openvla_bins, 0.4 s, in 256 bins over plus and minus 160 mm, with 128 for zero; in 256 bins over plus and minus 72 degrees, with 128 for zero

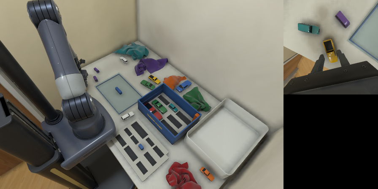R -396 -63 1109, 1 61 80, 100 0 -1, 45. Base. Camera 1690, -1 -60 -80

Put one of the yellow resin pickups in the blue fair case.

128 138 141 128 128 129 104 128 128 128
